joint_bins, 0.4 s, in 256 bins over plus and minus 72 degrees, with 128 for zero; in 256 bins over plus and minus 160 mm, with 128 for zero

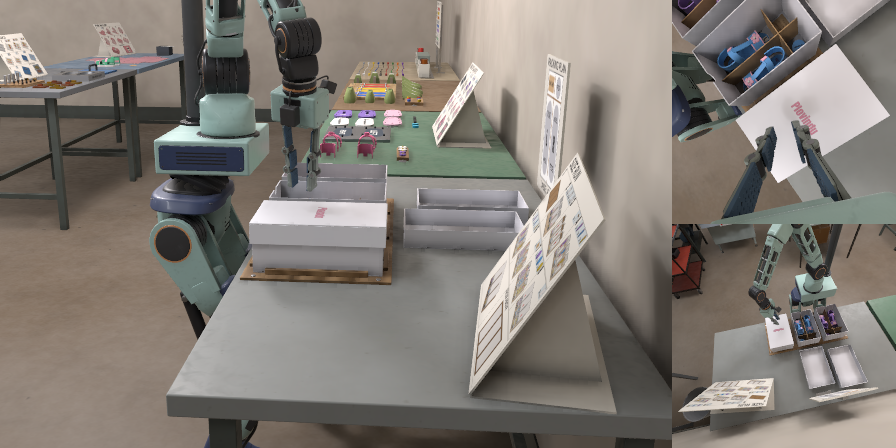R joints 76 24 19 111 -1 58 54, 250 -320 173, -1 23 -97, 94 -34 -9, 30. Torso joints 376. Base. Camera 448 -1792 524, -8 95 -29, 100 9 0

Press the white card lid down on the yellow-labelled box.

123 121 136 137 113 110 117 55 128 128 128 128
